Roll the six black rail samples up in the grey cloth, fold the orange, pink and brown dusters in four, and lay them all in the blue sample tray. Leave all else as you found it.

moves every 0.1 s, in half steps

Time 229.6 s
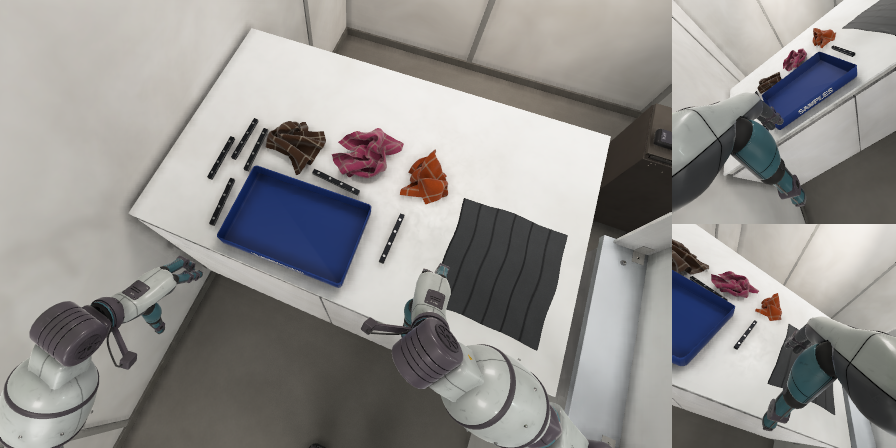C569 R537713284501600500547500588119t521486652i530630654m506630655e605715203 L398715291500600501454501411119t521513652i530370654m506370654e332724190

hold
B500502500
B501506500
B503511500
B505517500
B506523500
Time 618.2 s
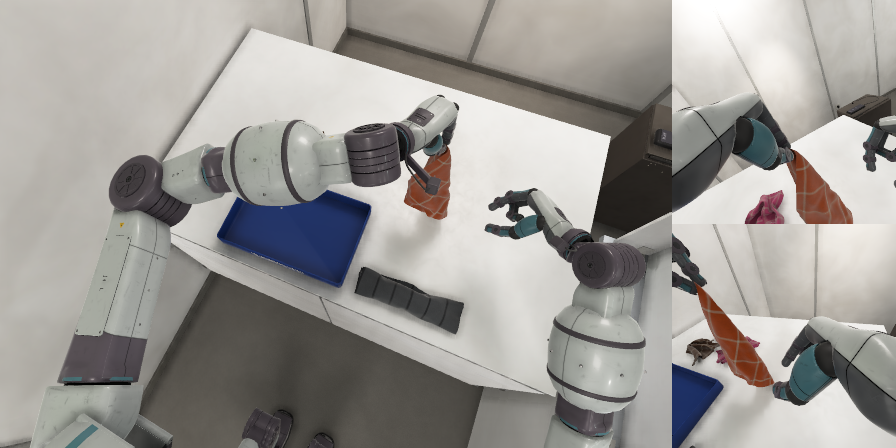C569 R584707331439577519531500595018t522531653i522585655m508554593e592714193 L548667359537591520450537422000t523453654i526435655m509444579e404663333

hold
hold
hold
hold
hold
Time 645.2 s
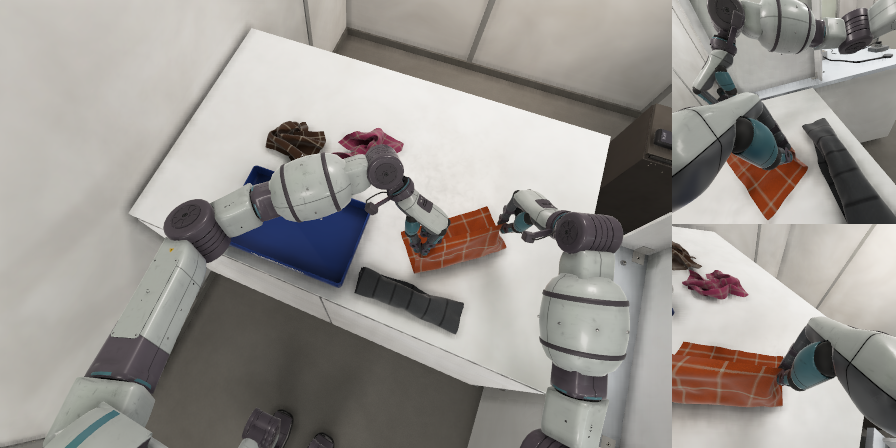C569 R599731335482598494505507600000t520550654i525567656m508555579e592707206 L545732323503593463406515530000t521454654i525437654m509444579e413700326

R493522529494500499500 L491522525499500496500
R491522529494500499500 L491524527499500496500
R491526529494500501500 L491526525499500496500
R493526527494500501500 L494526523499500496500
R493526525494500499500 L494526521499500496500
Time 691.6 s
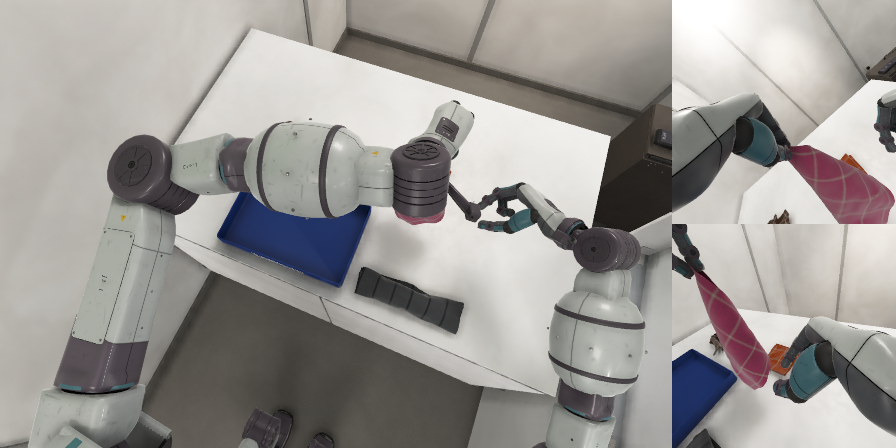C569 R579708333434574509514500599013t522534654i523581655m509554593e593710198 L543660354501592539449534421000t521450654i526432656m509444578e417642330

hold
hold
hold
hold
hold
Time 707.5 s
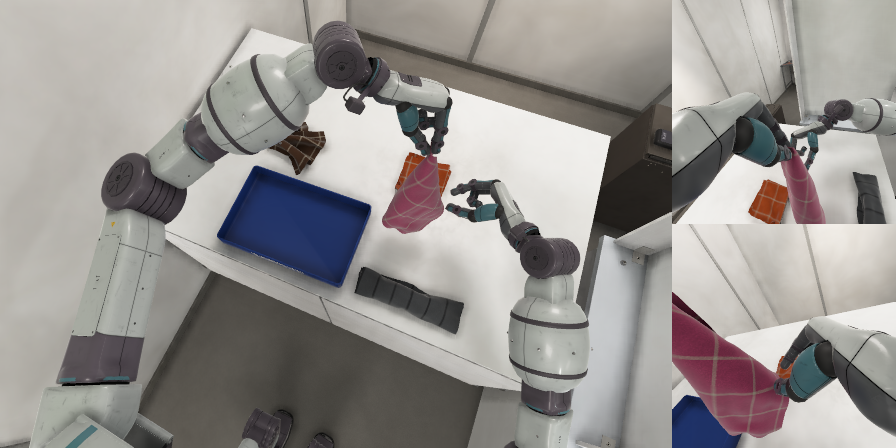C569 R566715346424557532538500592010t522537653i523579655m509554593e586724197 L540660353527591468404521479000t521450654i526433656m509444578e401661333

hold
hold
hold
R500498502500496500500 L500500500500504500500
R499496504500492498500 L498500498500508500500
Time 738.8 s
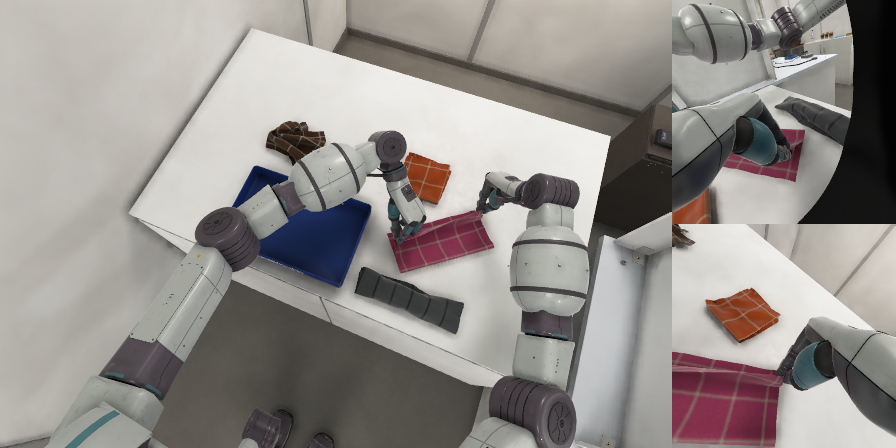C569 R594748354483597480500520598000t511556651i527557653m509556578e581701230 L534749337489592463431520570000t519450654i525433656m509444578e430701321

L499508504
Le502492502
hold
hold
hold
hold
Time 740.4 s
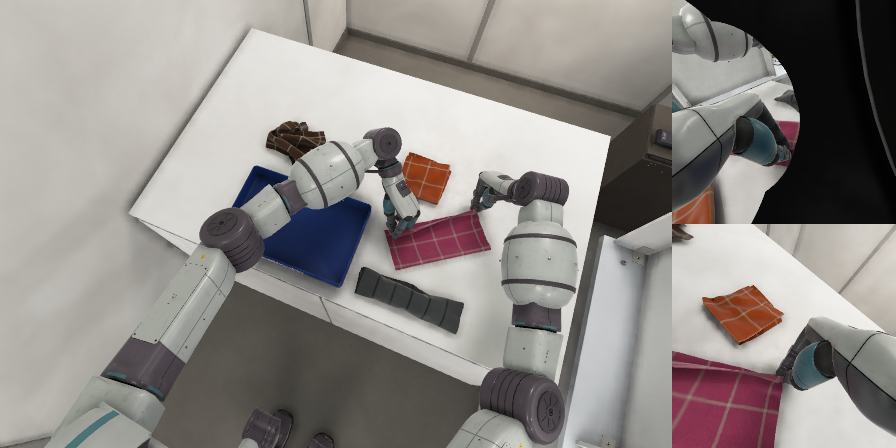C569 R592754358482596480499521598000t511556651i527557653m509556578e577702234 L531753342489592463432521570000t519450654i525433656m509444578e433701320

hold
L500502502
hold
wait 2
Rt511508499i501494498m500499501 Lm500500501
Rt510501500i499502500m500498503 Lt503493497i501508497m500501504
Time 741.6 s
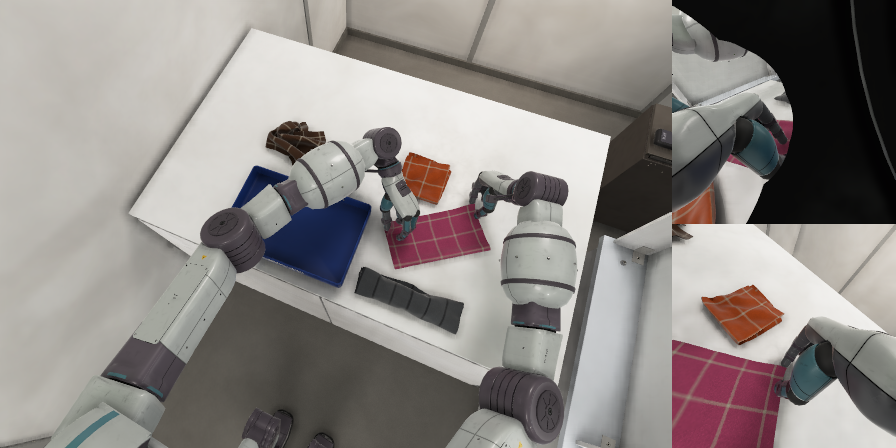C569 R592754358483596480499520598016t521532653i523584654m509554591e577702234 L531754343489592463432520570014t522466653i523418655m509445590e434701320

Rt501499500i499501500m500501502 Lm500500502
L500498500i500501500m500500502
Rt500501500 Lm500500502
R500498502i500499500 L502498500
L502498500
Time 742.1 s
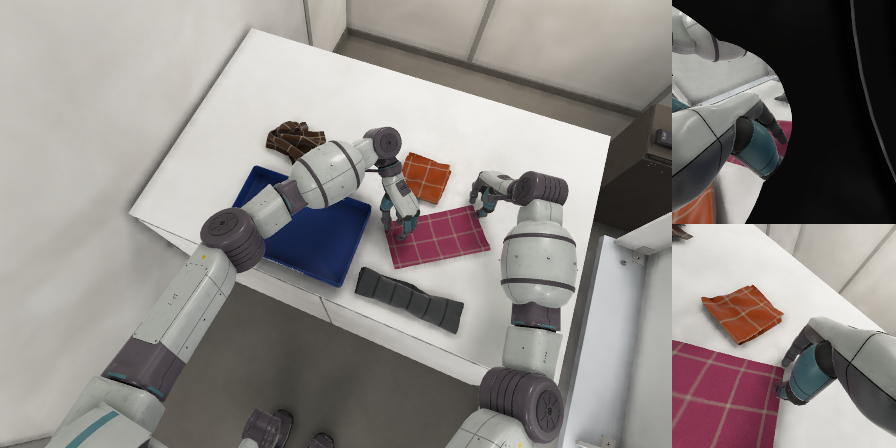C569 R592754358483596480499520598016t521532653i523584655m509554593e577702234 L531754343489592463432520570014t521466653i523419655m509445593e434700320

L502498500
L502498500
L502498500
R500500502 L504498503
R500498502 L502498502
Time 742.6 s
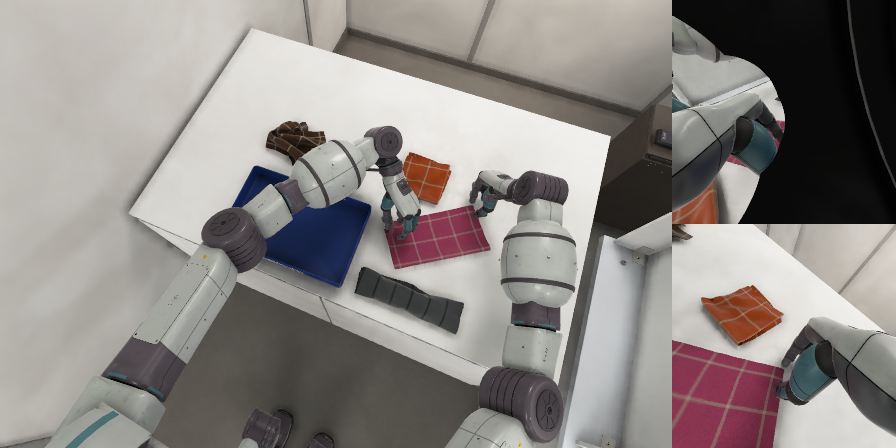C569 R592754358483596480499521598016t521532653i523584655m509554593e577701235 L532753343489592463432520570014t521466653i523419655m509445593e434700320

R500498502 L502498500
R500498502 L502498500
hold
hold
hold
R502490498502506500500t500498500i500503500 L501490506500498502500t500502500i499497500
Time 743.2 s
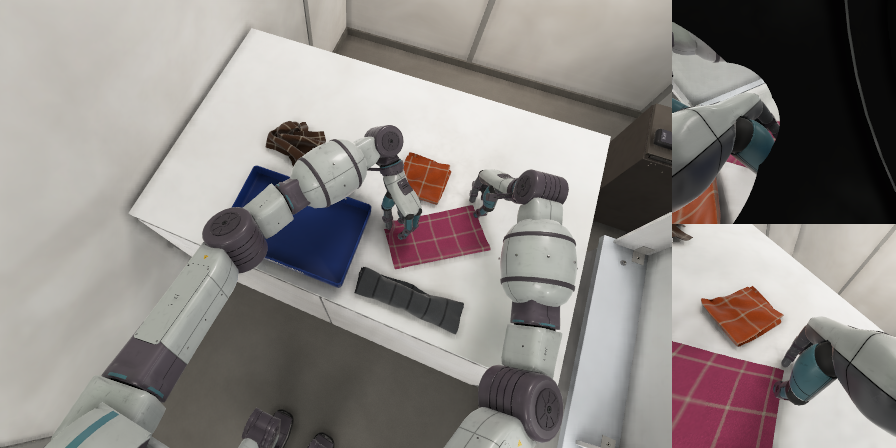C569 R592753359483596480499520598016t521532653i523584655m509554593e577701235 L532753343489592463432520570014t521466653i523419655m509445593e435700320

R503478496504512501500t500494500i499506500 L504480511502494502500t500505500i499494500
R504462491506518501500t500494500i499506500 L507466516504488503500t500508500i499491500
R501456482508524501500t500495500e535500452 L509462518503484505500
R496456475509532504500 L513462519503478505500
R492466466508536503500i500501500 L520468514503476505500
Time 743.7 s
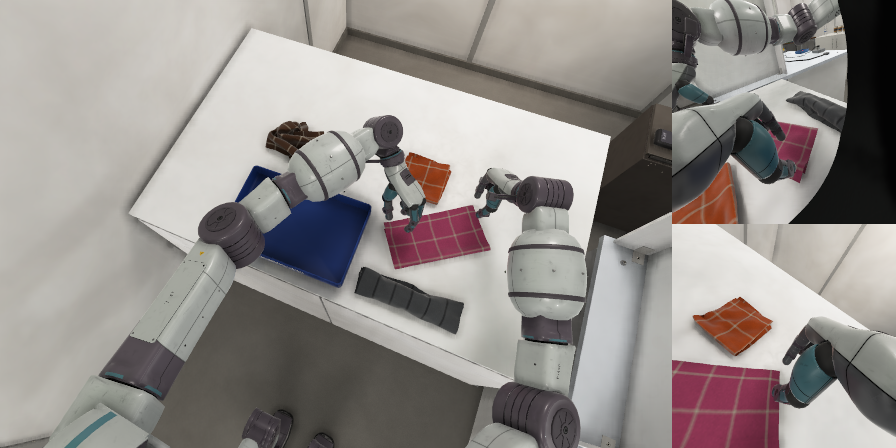C569 R592744356479597489517515597026t521526653i522590655m509555593e583702225 L534745347490593463424517562026t521473653i522410655m509445593e434696321

R487478459508538503500 L523476510503474507500
R485482459508538503500 L523480508503474507500e480488510
R486484457507538505500 L523484506503472505500
R484484456507538505500 L523484506503472505500
R482486456508538503500 L523484506501472504500
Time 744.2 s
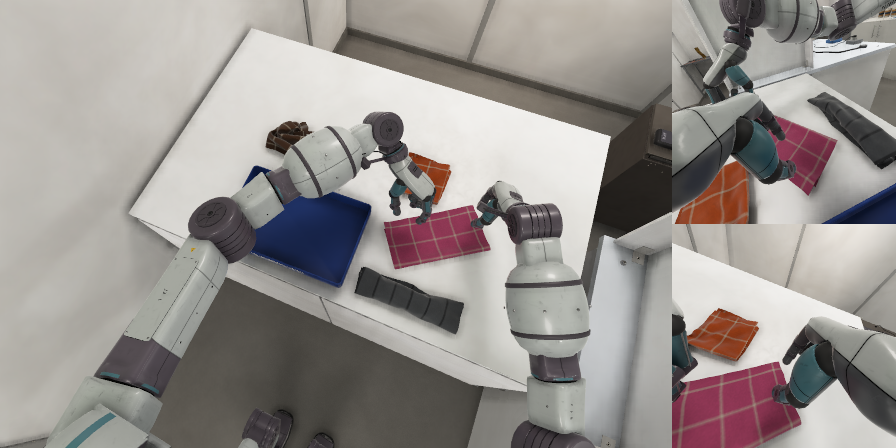C569 R588739346475597504549509587026t521526653i522590655m509555593e590707208 L541740349494593464410511543026t521474653i522410655m509445593e429693324

R479488458508538503500 L523486506501472504500
R477494461506538503500 L526492505501474504500
R472502462504538503500e506512467 L526498505501474504500
R468508466506536501500 L526506501501476504500
R463514467506536499500 L526514501502476502500
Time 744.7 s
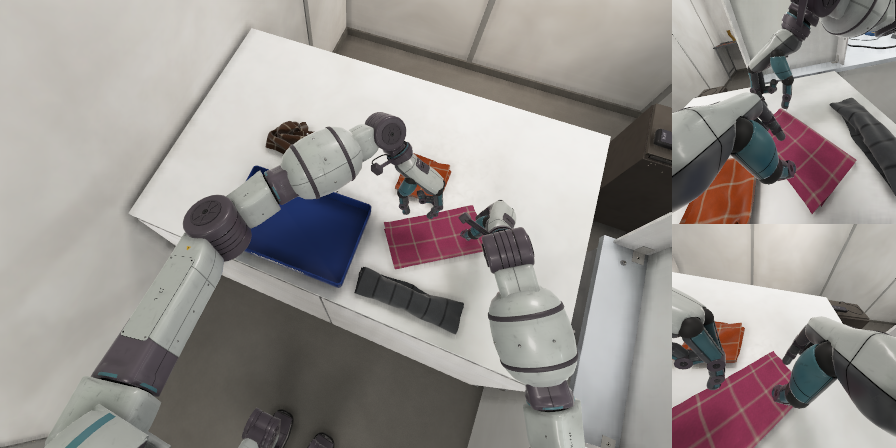C569 R582738337477596519575505566026t521526653i522590655m509555593e593711197 L547738351497593463403506522026t521474653i522410655m509445593e427693325

R459518468506538499500 L529518499500476502500
R457520470504538499500 L529518499500474502500e493502503
R455522469504538499500 L529518499500476502500
R455522469504538499500 L527518499502476502500
R455522469506538499500e476534510 L527520499500476502500
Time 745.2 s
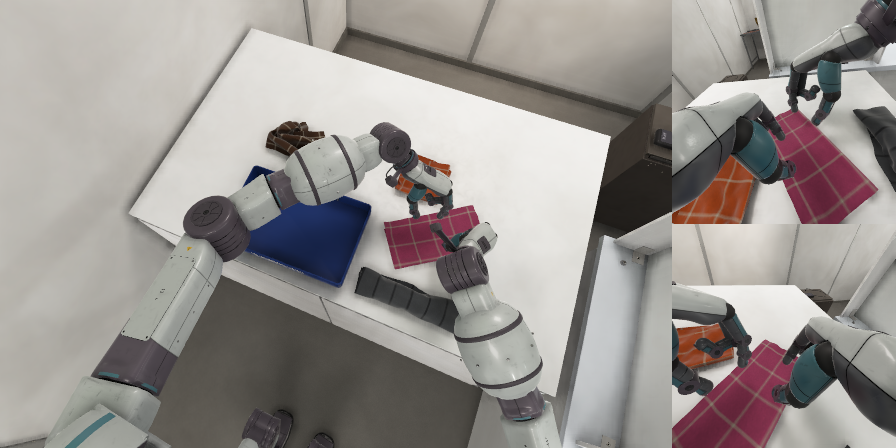C569 R572742330485594530591501541026t521526653i522590655m509555593e589720195 L554742350502593463400503503026t521474653i522410655m509445593e426694324

R456520472506538499500e475532514 L527518499500476502500
R464518477504530499500 L525516498500480502500
R474514485500522498500 L518512499502486502500
R485510493498512500500 L508506499502492500500
hold
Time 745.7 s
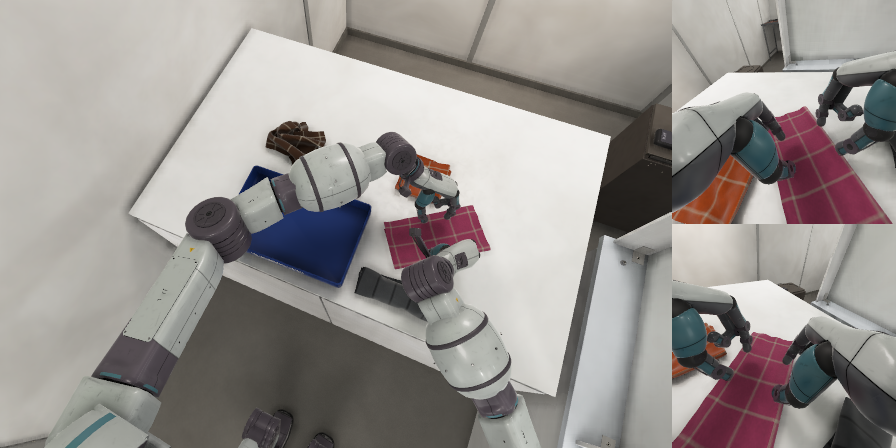C569 R564746324495593538599499515026t521526653i522590655m509555593e584727197 L560746350506593463401501486026t521474653i522410655m509445593e427694324

hold
R500500500500500500500 L500500500500500500500
hold
hold
R500506500 L500506498
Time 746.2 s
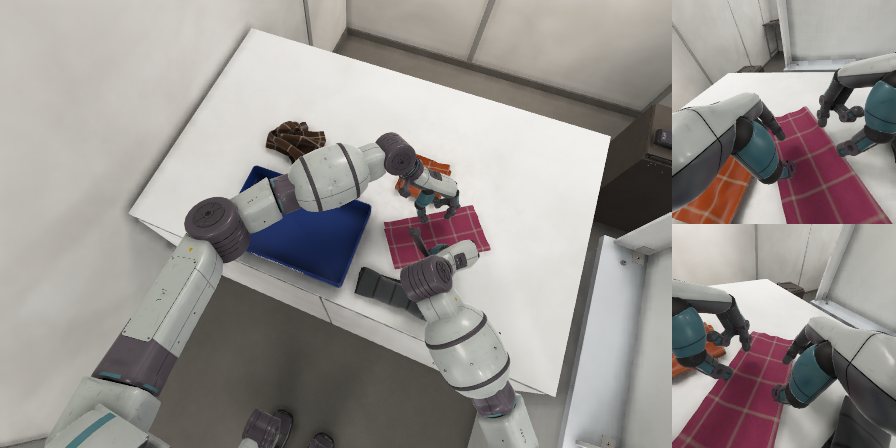C569 R564746324495593537599499514026t521526653i522590655m509555593e583727198 L560746350506593464401501485026t521474653i522410655m509445593e427695324

R500514500 L500514498
R500524500 L499522496
R500528500 L499528496
R498532500 L497532495
R498532500e499506494 L497532495
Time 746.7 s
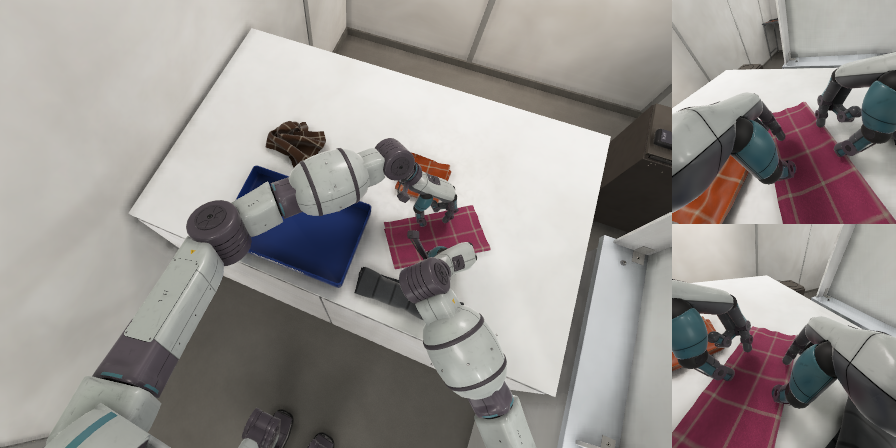C569 R564752324495593537599499515026t521526653i522590655m509555593e582729196 L560752349506593464401501485026t521474653i522410655m509445593e426698323

R500526500 L498524498
R502518500 L500518498
R500514500 L500512500
R500512500 L500512500
R500514500 L500514500
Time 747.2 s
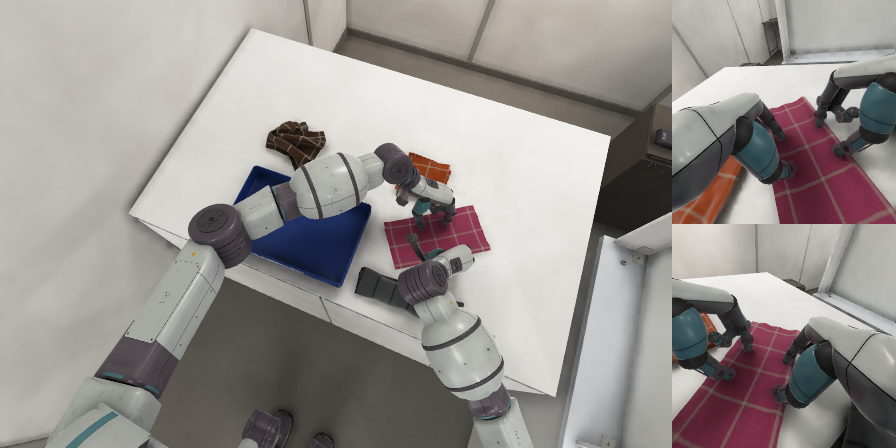C569 R564756324495593538599499515026t522526653i522590655m509555593e582730195 L559755349507593464401501485026t521474653i522410655m509445593e427700322

L500516500
R500516502
Rt499499501 Lt500502501
hold
Rt498498501 Li500501500
Rt499500500i500498500 Lt500499500i500502500
Rt499504500i500495500 Lt499495500i500505500
Li500505500
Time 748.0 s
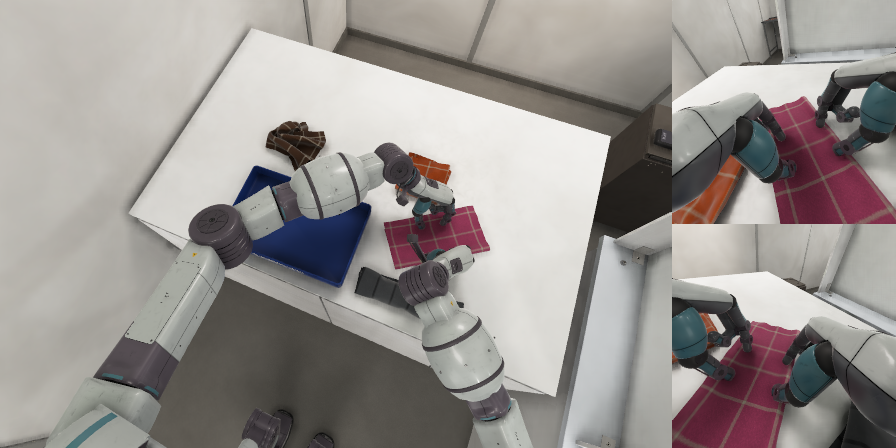C569 R564756324494592538599500515024t522527653i522589655m509555593e582730195 L559755349506593464401501485024t522473653i522411655m509445593e427700322

Ri500495500 Li500505500
Rt499504500i500495500 Lt500495500i501505500
Rt499504500i501495500 Li501505500
R504516503t499505500i501494500 Lt499494500i501505500
Ri501494500 Lt499494500i500505500
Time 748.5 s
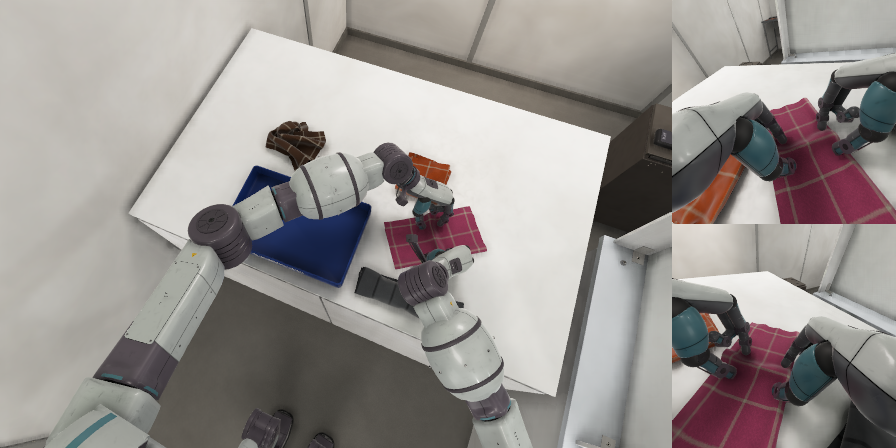C569 R563756324494592538599500515019t522529654i523582655m509555593e582730195 L559755349506593464401500485018t523470654i523419655m509445593e427700322

Rt499506500i500495500 Lt498493499i500505500
Rt499507500i500495500 Lt498493499i500505500
Rt499508499i501495500 Lt499493499i501505500
Rt499509499i501495500 Li501506500
Rt499510499i501494500 Lt498494500i500506500
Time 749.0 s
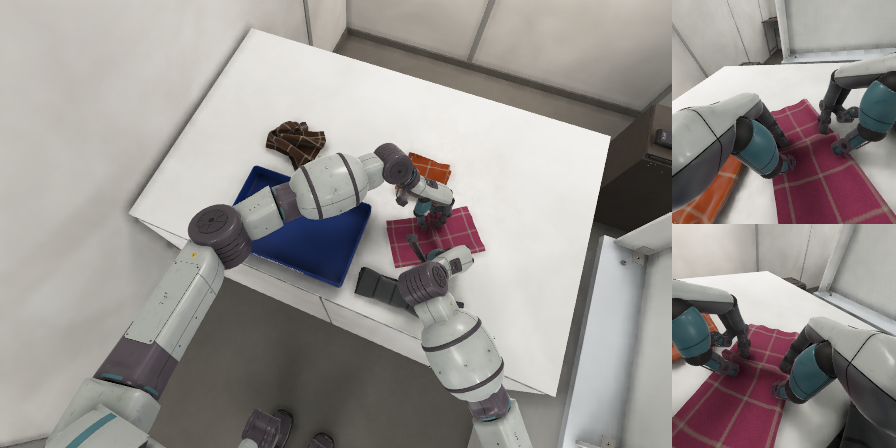C569 R563756324494592538599500515012t523531654i524574655m509555593e582730195 L559755349506593464401501485009t523464654i524426655m509445593e427700322

Ri500495500 Li501506500
Rt498509499i500495500 Lt498494500i501506500
R506516503t498509499i500494500 Lt498493499i501506500
Rt498509499i501494500 Lt498492499i501506499
Rt498509499i501494499 Lt498492499i501506499
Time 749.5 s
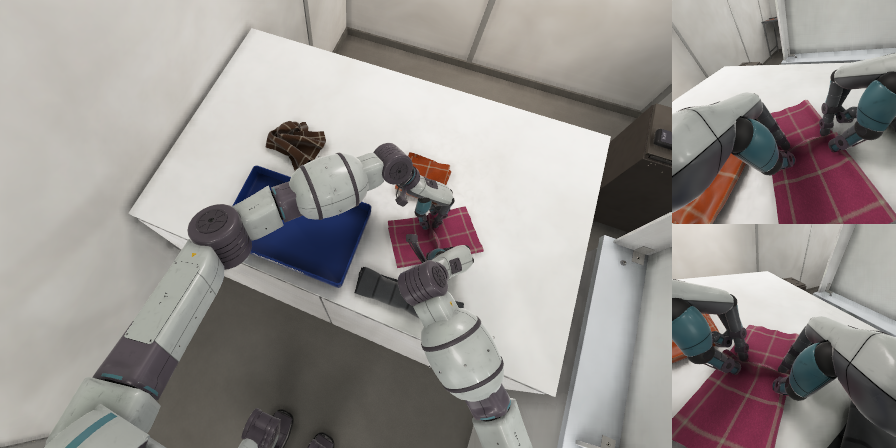C569 R563756324494592538599500515003t524537654i525566656m509555593e582730195 L559755349506593464401501485000t524460654i525434655m509445593e427700322

Rt498509499i501495499 Lt497493499
Rt497510499 Lt497497499i499500500
Rt497510499 Lt498487496i501511496m500500498
Rt497510499 Lt500477492i504521492m500501496
Rt497512498 Lt501469488i506529487
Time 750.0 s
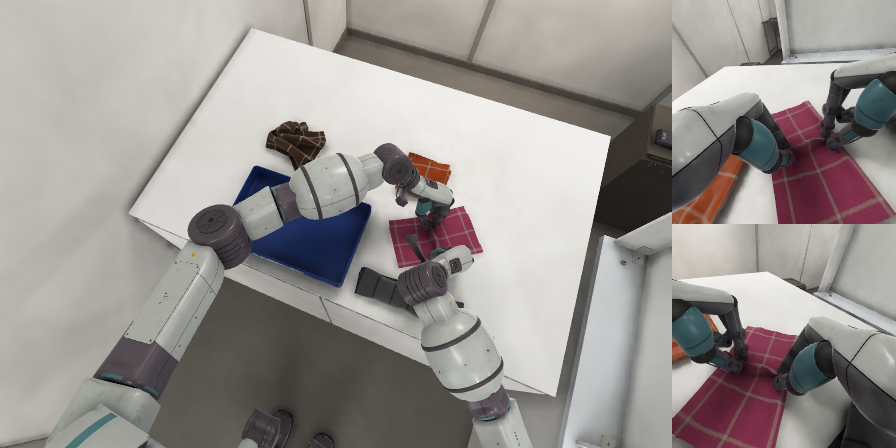C569 R563756324494592538599500515000t524541655i525563655m509555593e582730195 L559755349506593464401501485000t524457654i525436655m509445591e427700322

Rt497513498 Lm500500496
Ri499500500 L502516500t501468488i506529487m500500496
Rt498519494i501490496m500500498 Lm500500496
Rt500529489i504478491m500499496 Lm500500496
Rt501536485i506470486 Lt501467487i506529486m500500496
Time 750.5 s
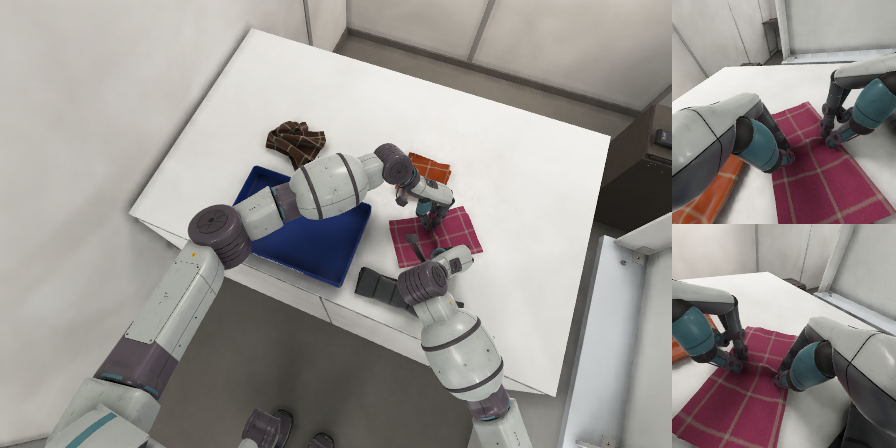C569 R563756324495592538599500515000t524545655i525565655m509554591e582730195 L559755349507593464401501485000t524457654i525437655m509446585e427700322

Rm500500496 Lm500500496
Rm500500496 Lm500500496
Rm500500496 Lm500499497
Rm500500496
Rm500500496 Lm500499499
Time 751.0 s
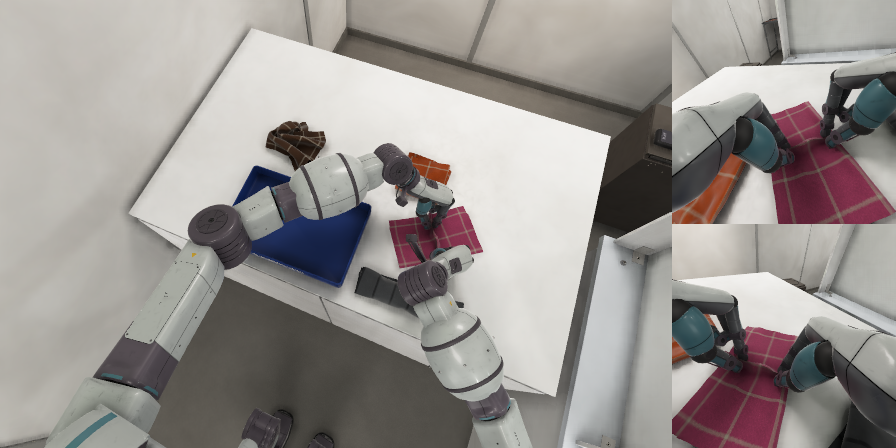C569 R563756324495592538599500515000t524545655i525564655m509554585e582730195 L559755349507593464401501485000t524457654i525436655m509445580e427700322

Rm500500496
Rm500500496
Rm500501497
hold
Rm500502499
Rm500501499
hold
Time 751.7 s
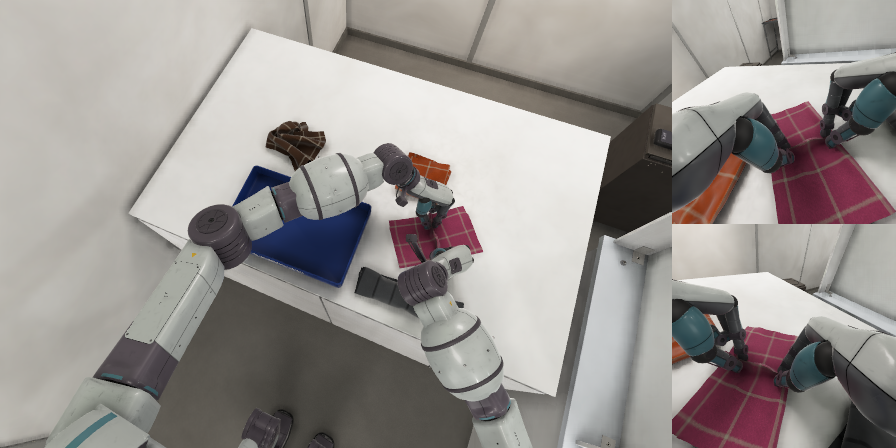C569 R563756324495592538599500515000t524545655i525564655m509556579e582730195 L559755349507593464401501485000t524457654i525436655m509444579e427700322

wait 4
R504512501t501534487i505473488 L502512500t501470489i506528487
R504508501t501533487i505474488 L502506500t500471489i505527488
R504498501498498500500t501532488i505475489 L502498500500498500500t500472490i505526489e495490505
R504490501t500531488 L502490500t500473490i505525489
R502482500i504476490 L500482500500498500500
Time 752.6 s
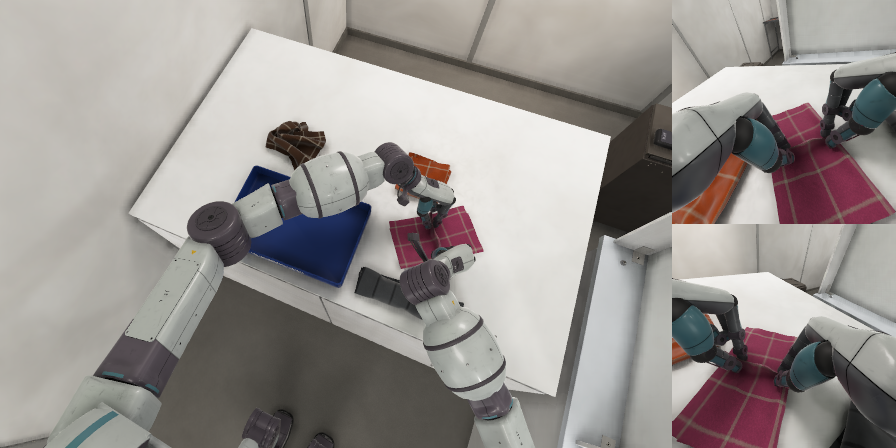C569 R564754324494593537599500515000t524545655i525564655m509556579e582729195 L560754349507593464401501484000t524457654i525437655m509444579e426698323

R500478500500498500500t500524492i503482493 L498478500500498502500t499479493i503518493m500499499
R500474502t499517494i502489496 L498476502t498486496i502512496
R502474502500498500500i502488496 L500476502500498500500
R502472502500496500500t499517495i502488496 L500474502500496500500
R502470502e511482504 L500470502t499486496
